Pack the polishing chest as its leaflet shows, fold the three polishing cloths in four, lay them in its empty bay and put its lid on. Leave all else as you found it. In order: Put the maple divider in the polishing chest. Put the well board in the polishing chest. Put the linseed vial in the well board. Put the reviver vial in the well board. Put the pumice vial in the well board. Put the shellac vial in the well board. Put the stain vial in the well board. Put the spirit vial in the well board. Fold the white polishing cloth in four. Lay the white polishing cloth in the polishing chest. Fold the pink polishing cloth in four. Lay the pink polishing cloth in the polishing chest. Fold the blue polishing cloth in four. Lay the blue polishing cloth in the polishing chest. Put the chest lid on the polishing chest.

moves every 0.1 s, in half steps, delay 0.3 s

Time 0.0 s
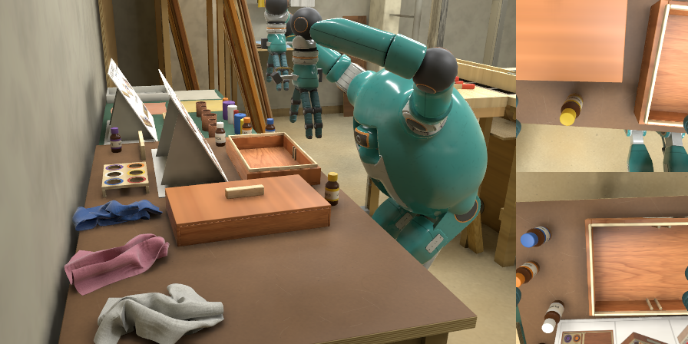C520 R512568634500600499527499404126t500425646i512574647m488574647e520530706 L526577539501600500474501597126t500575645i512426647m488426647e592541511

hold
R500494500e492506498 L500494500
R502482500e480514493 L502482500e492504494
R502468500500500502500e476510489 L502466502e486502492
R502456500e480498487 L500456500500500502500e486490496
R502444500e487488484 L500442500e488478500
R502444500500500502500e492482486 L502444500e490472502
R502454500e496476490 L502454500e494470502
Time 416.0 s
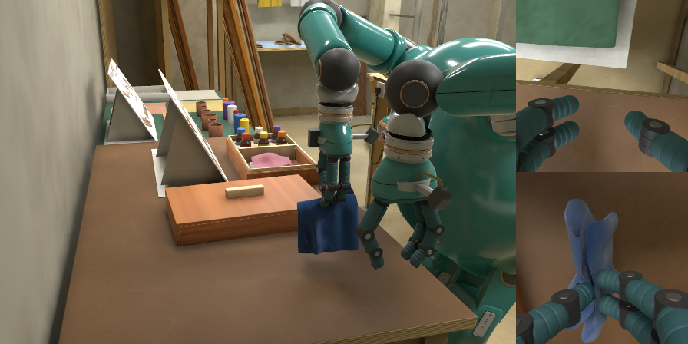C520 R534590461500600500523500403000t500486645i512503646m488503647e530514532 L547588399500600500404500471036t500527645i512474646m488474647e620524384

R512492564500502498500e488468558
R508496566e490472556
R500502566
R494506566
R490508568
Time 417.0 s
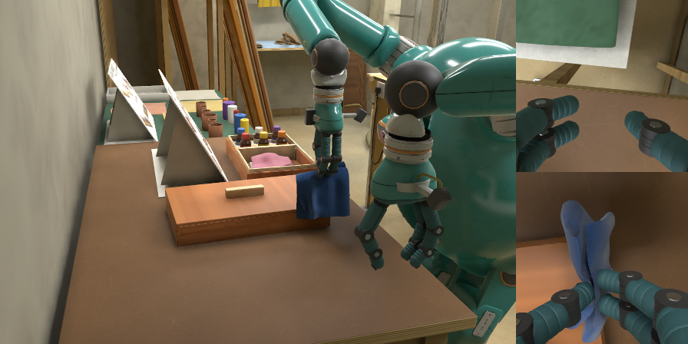C520 R533591497500600499522499402000t500486645i512503646m488503647e522504564 L547588399500600500404500471036t500527645i512474646m488474647e620523384

R490508566
R490510566e502502560
R488512564e506498560
R486514564
R484516561
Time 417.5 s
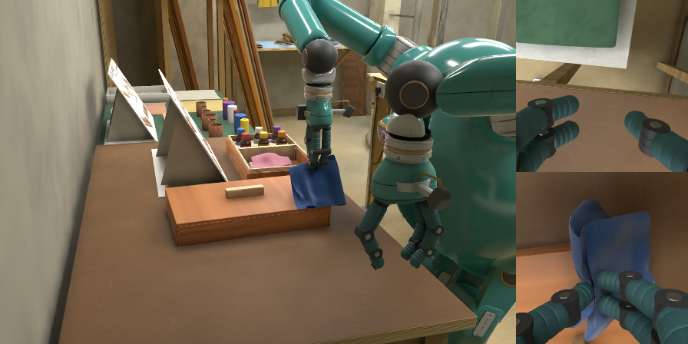C520 R530593513500600499522499402000t500486645i512503646m488503647e521504582 L547588399500600500404500471036t500527645i512474646m488474647e620524384

R484518561
R484518561
R484518561
R484518561e516512557
R484516563e520510557
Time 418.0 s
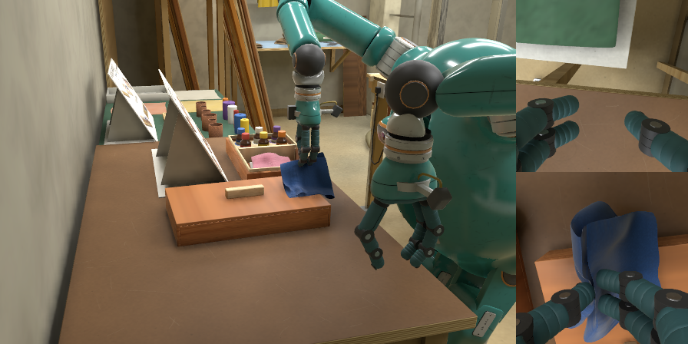C520 R526597530500600499522499402000t500486645i512503646m488503647e523507599 L547588399500600500404500471036t500527645i512474646m488474647e620524384

R484514563e524512559
R486512564
R486508564
R484508563
R484508563
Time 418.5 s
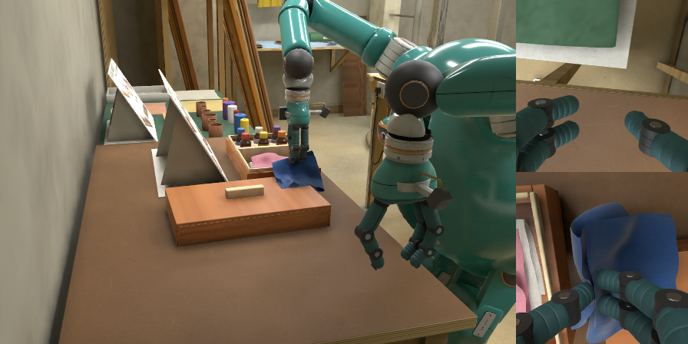C520 R521601547500600499522499402000t500486645i512503646m488503647e529511615 L547588399500600500404500471036t500527645i512474646m488474647e620524384

R484510563
R484514563
R484520561e535514541
R486524560e533512535
R486524560
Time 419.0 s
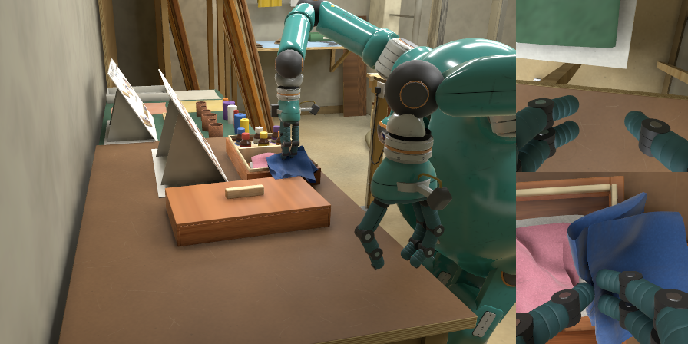C520 R516604566500600499522499402000t500486645i512503646m488503647e539516631 L547588399500600500404500471036t500527645i512474646m488474647e620524384

R484524557
R486518548
R493514534
R495506518
hold
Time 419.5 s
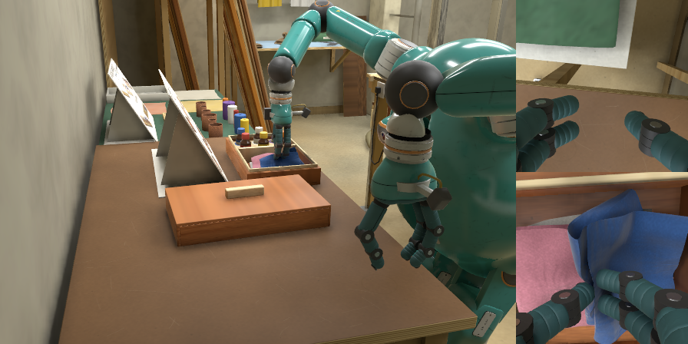C520 R513610580500600499522499402000t500486645i512503646m488503647e547520639 L547588399500600500404500471036t500527645i512474646m488474647e620524384

hold
hold
R500502500
R498506502
R496510506500498498500
R496510506
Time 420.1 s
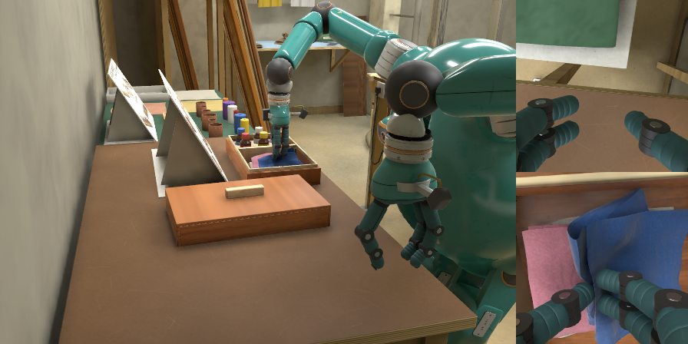C520 R512611582500600500522500402000t500486645i512503646m488503647e548521640 L547588399500600500404500471036t500527645i512474646m488474647e620524384

R496508506
R496506504
hold
hold
hold
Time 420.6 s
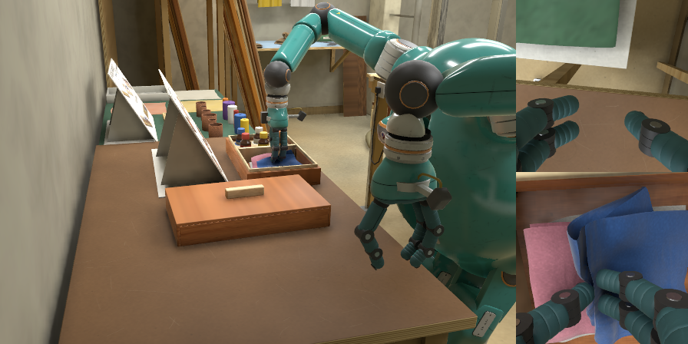C520 R511613584501600500523500403000t500486645i512503646m488503647e548522640 L547588399500600500404500471036t500527645i512474646m488474647e620524384

R500500502t500523488i500486492m500483490
R498502504502500502500t500508495i500502498m500500497
R498502504t500491500i500520501m500519500
R500500504500500500500t500484500i500521501m500523500
R500500504t500481502i500524502m500525501
R498500504t500489501i500514501m500514501
R498500504i500507500m500506500
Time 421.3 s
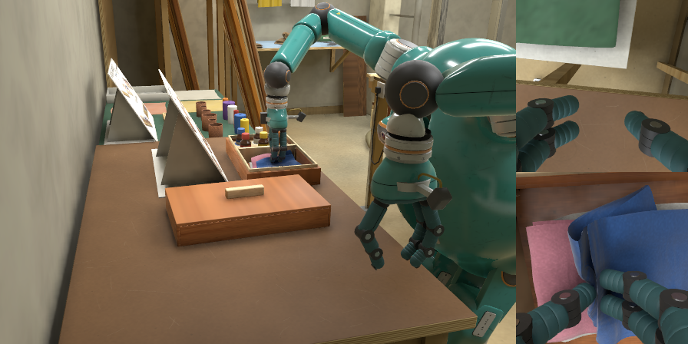C520 R510613584500600500523500403018t500480645i512516646m488516646e548522640 L547588399500600500404500471036t500527645i512474646m488474647e620524384

R500500504
R500500504
R500498506
R498496506
R498494504
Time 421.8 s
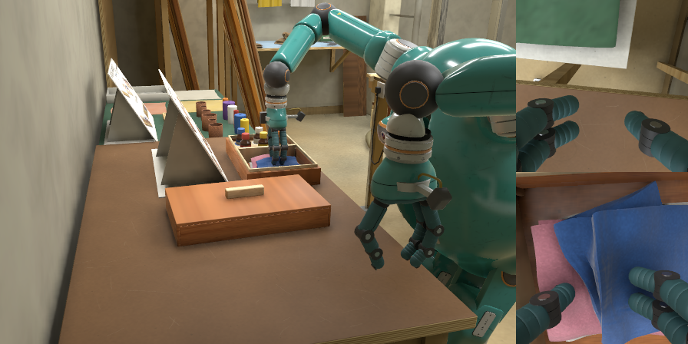C520 R510613585500600500523500403043t500470646i512529647m488529647e549522641 L547588399500600500404500471036t500527645i512474646m488474647e620524384

R498492506
R498490508
R498486510
R498482512
R496480514
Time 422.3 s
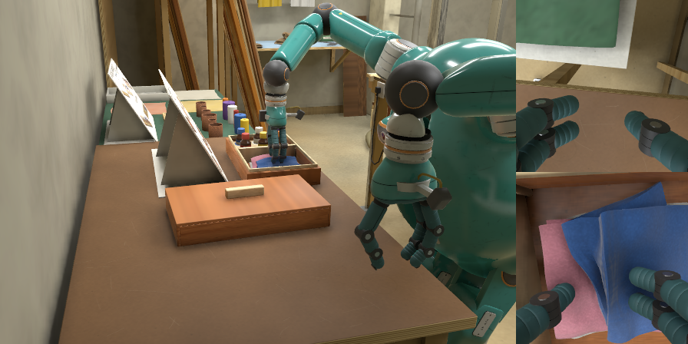C520 R510612587500600500523500403043t500470646i512530647m488529646e550522642 L547588399500600500404500471036t500527645i512474646m488474647e620524384

R495476516
R496472514
R496468514
R498464512
R498460510
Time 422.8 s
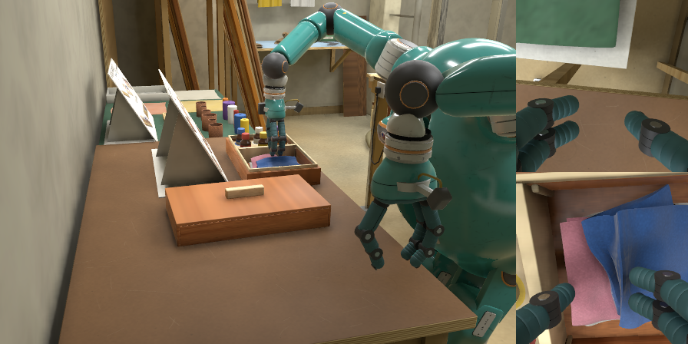C520 R509606591500600500523500403043t500470646i512530647m488529646e555522645 L547588399500600500404500471036t500527645i512474646m488474647e620524384

R498454508
R498450508
R498452506
R498458504
R500476504
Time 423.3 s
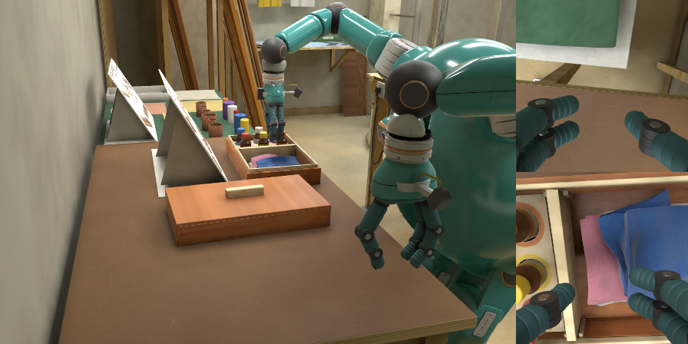C520 R508595593500600500523500403043t500470646i512530647m488529646e560521647 L547588399500600500404500471036t500527645i512474646m488474647e620524384

R500492502
hold
hold
R497500480t500498500i500502500m500503500
R493500460e469482479
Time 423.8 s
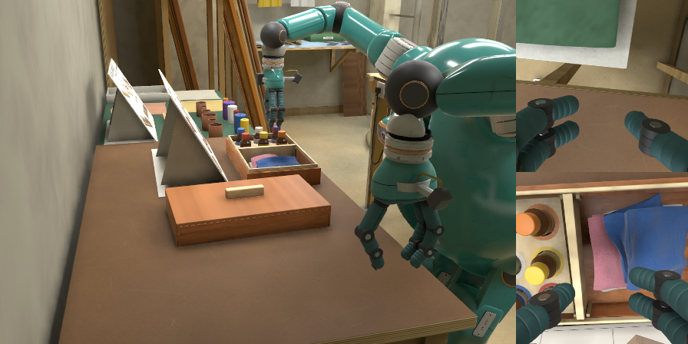C520 R508588594500600500523500403043t500470646i512530647m488529646e561521647 L547588399500600500404500471036t500527645i512474646m488474647e620524384

R492500436t500498500e453472466
R489500420500498500500
R489502414
R489502414500498500500
R489500412
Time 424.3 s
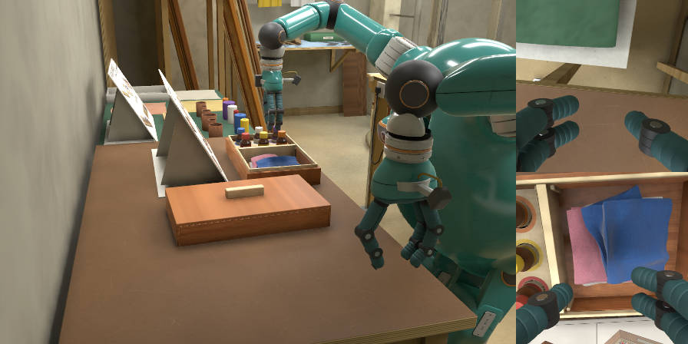C520 R506588579500600501524501403047t500468646i512531647m488532646e551516640 L547588399500600500404500471036t500527645i512474646m488474647e620524384

R489500412498498500500e444474432
R489500412
R487500413
R485506413500498500500
R481508413
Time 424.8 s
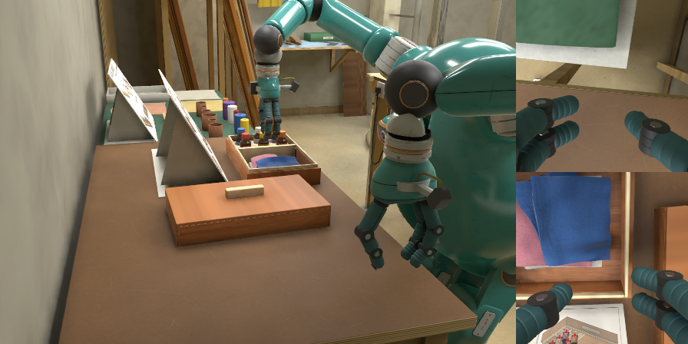C520 R504588557500600500525500403047t500467646i512531647m488532646e535510622 L547588399500600500404500471036t500527645i512474646m488474647e620523384

R479514415e459498420
R475518419498498502500e465500419
R473520419
R473518419500498502500
R475522419500498500500
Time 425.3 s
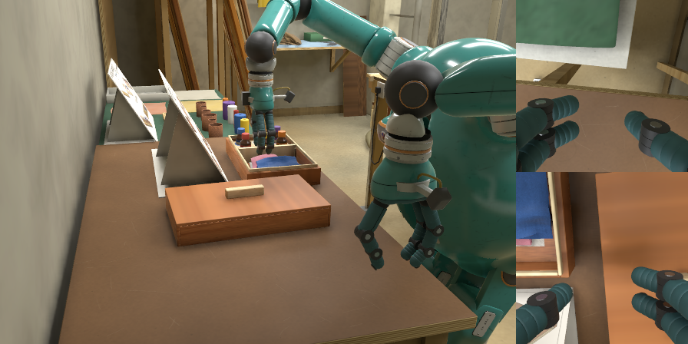C520 R498592532500600500527500404047t500467646i512531647m488532646e523509601 L547588399500600500404500471036t500527645i512474646m488474647e620524384

R475520421
R478516435500498500500
R484510453e492512452
R493506476e499502476
hold
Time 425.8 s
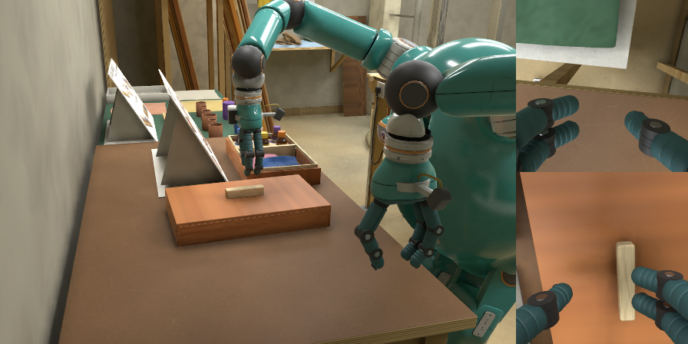C520 R492596513501600501528501404047t500467646i512531647m488532646e516515580 L547588399500600500404500471036t500527645i512474646m488474647e620524384

hold
hold
hold
hold
R500506500t500505500i500495500m500495500
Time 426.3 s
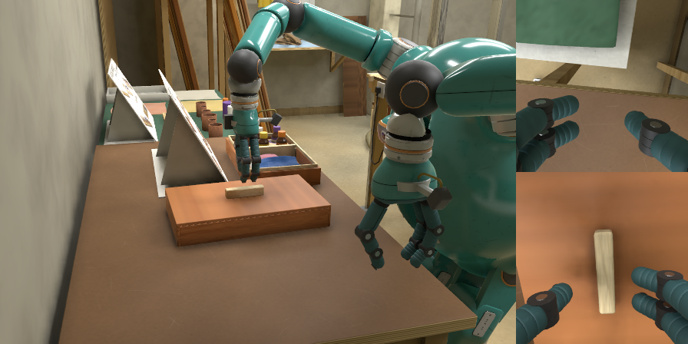C520 R491597510500600500528500404047t500467646i512531647m488532646e516515577 L547588399500600500404500471036t500527645i512474646m488474647e620524384

R500514498
R500524496498498502500t500501500i500499500m500499500
R500530494t500505498i500496499m500496499
R500534496t500501500i500499500m500499500
R500532500m500498500
R500526500
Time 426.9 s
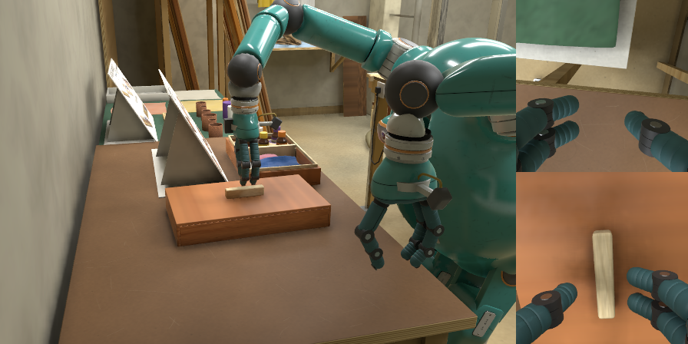C520 R491602509499600500529500404040t500471645i512528647m488528646e515518576 L547588399500600500404500471036t500527645i512474646m488474647e620524384

R500518500
R500510500
hold
hold
hold
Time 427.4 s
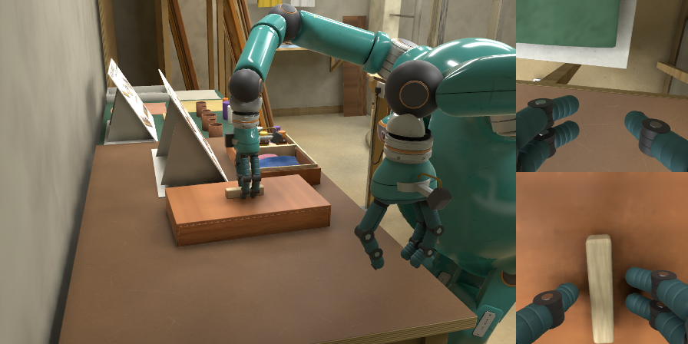C520 R491608509500600500529500404037t500472646i512527647m488526646e514521576 L547588399500600500404500471036t500527645i512474646m488474647e620524384

Rt500505500i500495500m500496500
hold
Rt500505500i500495500m500496500
Rt500505500i500495500m500496500
Rt500505500i500495500m500496500
Rt500505500i500495500m500496500
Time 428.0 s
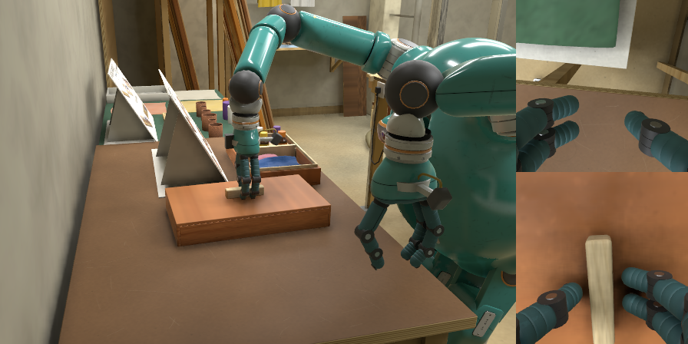C520 R491608509499600499529500404029t500477646i512522647m488523646e514521575 L547588399500600500404500471036t500527645i512474646m488474647e620524384

Rt500505500i500495500m500496500
Rt500505500i500495500m500496500
Rt500501500i500495500m500496500
R500500500i500499500m500496501
Rm500496500
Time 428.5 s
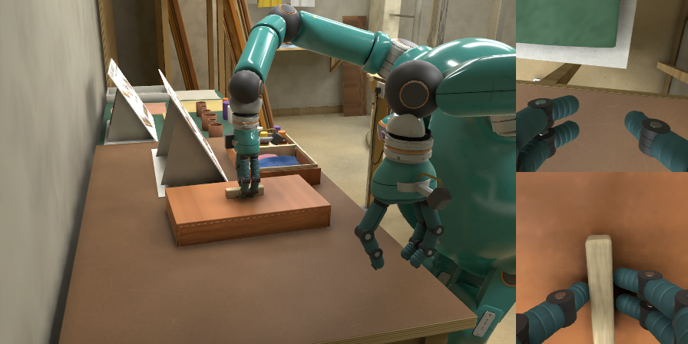C520 R491608509499600499529500404017t500483646i512516647m488517646e514521576 L547588399500600500404500471036t500527645i512474646m488474647e620524384

Rt500507498i500495498m500497499
Rt500517493i500487495m500491496
Rt500525487i500480491m500484492
Rt500527486i500478490m500481491
hold
Rt500525487
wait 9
R500494500
R500488500e504486496
R500478500e504484496
R500472498
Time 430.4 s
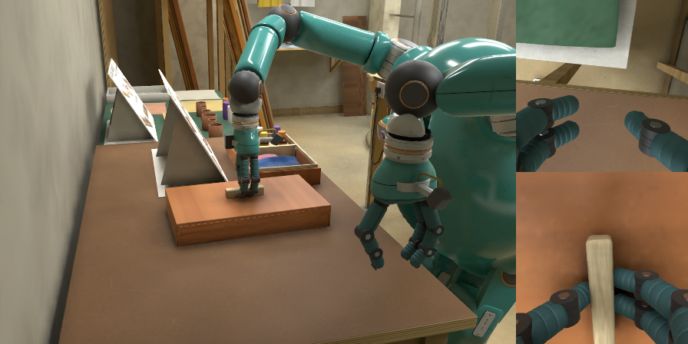C520 R491608509500600499529500404012t500485645i512514646m488514646e514521576 L547588399500600500404500471036t500527645i512474646m488474647e620524384

R500468500
R500468500
R500472500502500498500
R500472500
R502472500
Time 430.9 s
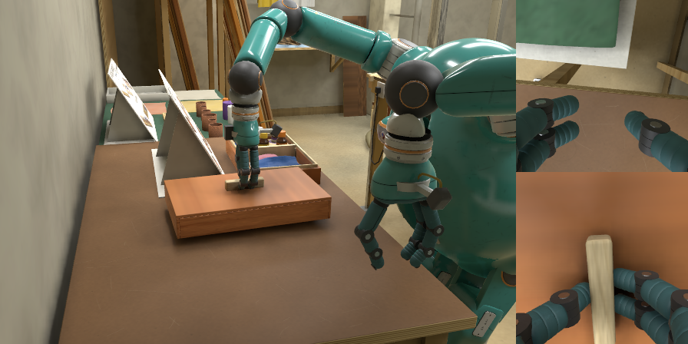C520 R491601509500600500529500404012t500485645i512514646m488514646e515518576 L547588399500600500404500471036t500527645i512474646m488474647e620524384

R500472500
R500478500
R500484500
R500490500500502500500
hold
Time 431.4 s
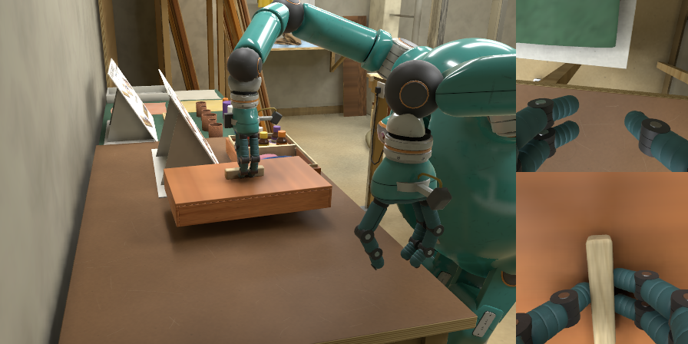C520 R491595509500600500529500404012t500485645i512514646m488514646e516515577 L547588399500600500404500471036t500527645i512474646m488474647e620524384

hold
hold
R504492500500494500500
R508486500500488500500
R512480498500482500500e506486502
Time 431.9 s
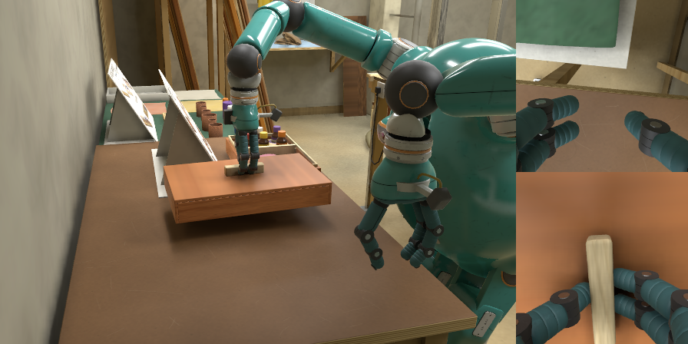C520 R491594509500600500529500404012t500485645i512514646m488514646e516515577 L547588399500600500404500471036t500527645i512474646m488474647e620524384

R514476498500478500500i500479491m500480491e506486502
R514474498500476500500e506488508
R514474500500476500500e506488508
R514472500500474500500e506488506
R516472501500474500500e506488506
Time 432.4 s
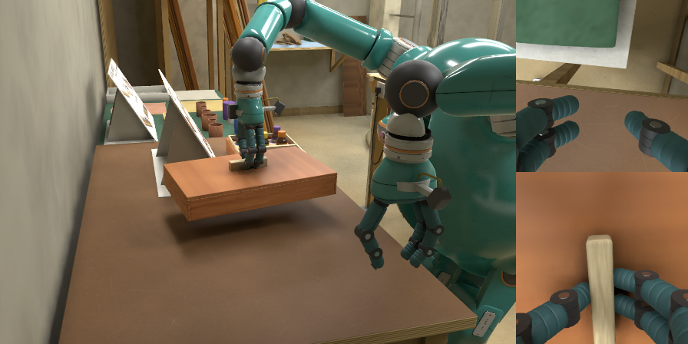C520 R494590509500600500544500410012t500485645i512514647m488514646e517512578 L547588399500600500404500471036t500527645i512474646m488474647e620524384

R516480503500476500500e504492508
R516486507500476500500e504494514
R514488512500476500500e503496518
R515488515500476500500e503496518
R515492517500476498500e503496516
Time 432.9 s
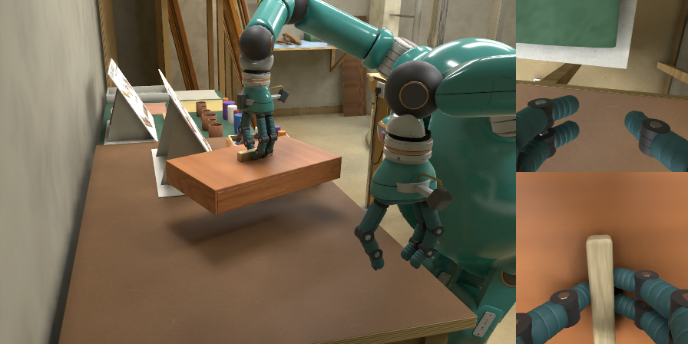C520 R498585510500600500564500423012t500485645i512514647m488514646e518510581 L547588399501600500404501471036t500527645i512474646m488474647e620524384

R515494515500474498500
R515490515500474500500
R517494515500476500500
R517492515500476500500
R515492515500476500500
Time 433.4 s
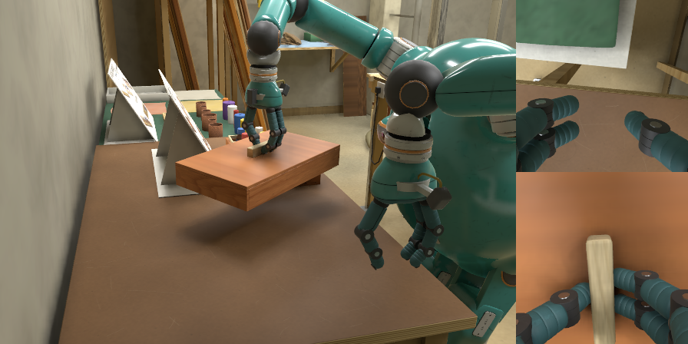C520 R503583514500600500582500442012t500485645i512514647m488514646e519509586 L547588399500600500404500471036t500527645i512474646m488474647e620524384

R515492515500476500500
R515492515500476500500
R515492519500476500500
R515492525500474498500e509494524
R513492538500474498500
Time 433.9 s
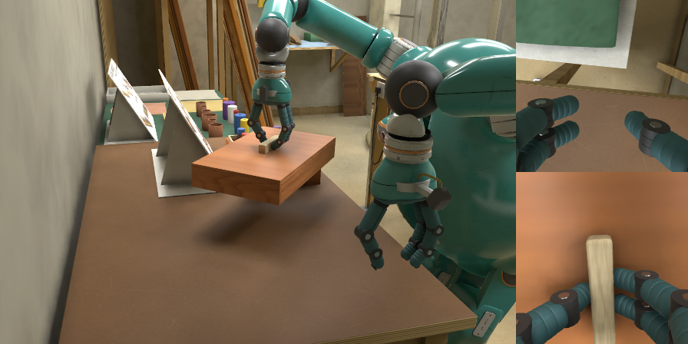C520 R506581518500600500592500460012t500485645i512514647m488514646e520509591 L547588399500600500404500471036t500527645i512474646m488474647e620524384

R512494550500476500500
R514498559500476500500
R514496561500476500500
R512496560502476500500
R512496558502476500500
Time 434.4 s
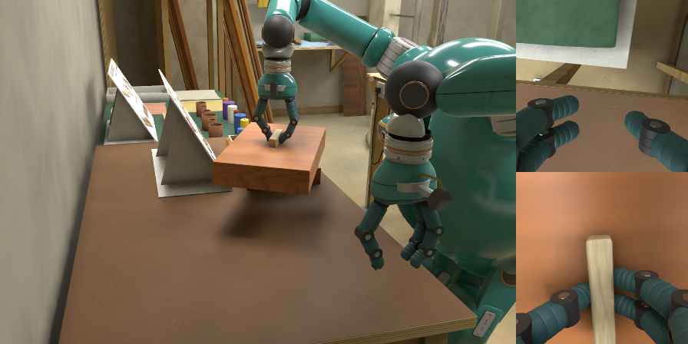C520 R510581529500600500599500483012t500485645i512514647m488514646e523510603 L547588399500600500404500471036t500527645i512474646m488474647e620523384

R512496558500474498500e528504555 L500500500
R512496558500476498500e532506555
R508496558500478500500e534508555
R506496560500482500500e536508549
R500498560500488500500e538508549
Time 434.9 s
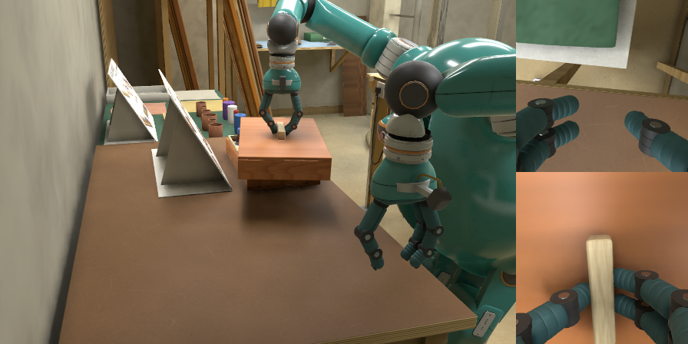C520 R513580546500600500600500506012t500485645i512514647m488514646e530512618 L547588399500600500404500471036t500527645i512474646m488474647e620524384

R494500560e536512545
R492498562502496500500e538512545
R492500562e537512539
R492500562500498500500e541510537
R492498562500496500500
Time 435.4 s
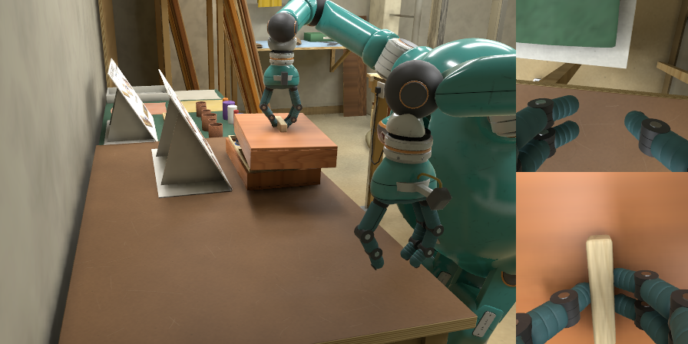C520 R512581564500600500599500517012t500485645i512514647m488514646e541515632 L547588399500600500404500471036t500527645i512474646m488474647e620524384

R492498562
R492500562500496500500
R492498562
R492498562500498500500
R490498562502496500500
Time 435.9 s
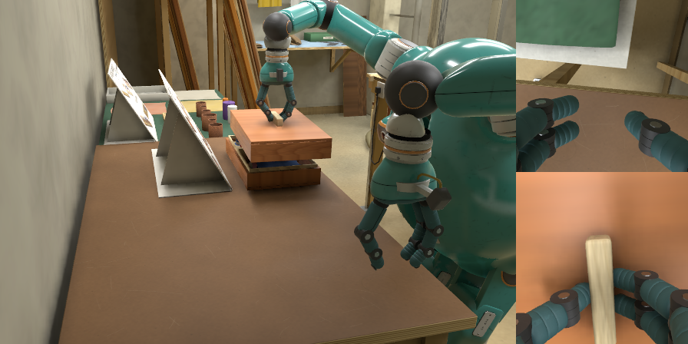C520 R510581579500600500598500520012t500485645i512514647m488514646e552519642 L547588399500600500404500471036t500527645i512474646m488474647e620524384

R492500558502496500500
R494500548t500524488m500480490
R495498534500498500500
R497496518
hold
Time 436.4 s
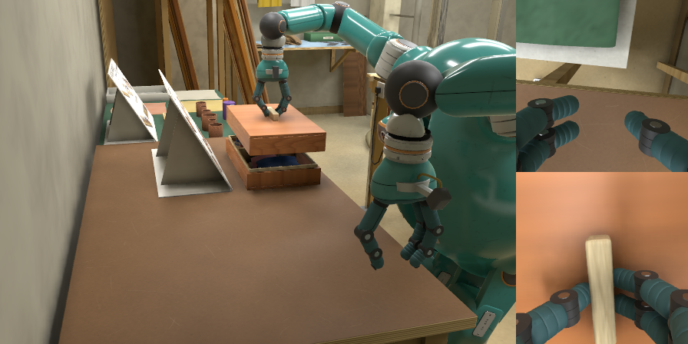C520 R507582595500600500597500522012t500485645i512514647m488514646e561522647 L547588399500600500404500471036t500527645i512474646m488474647e620524384

hold
hold
R498502498
R498508498
R498512498
R500514498
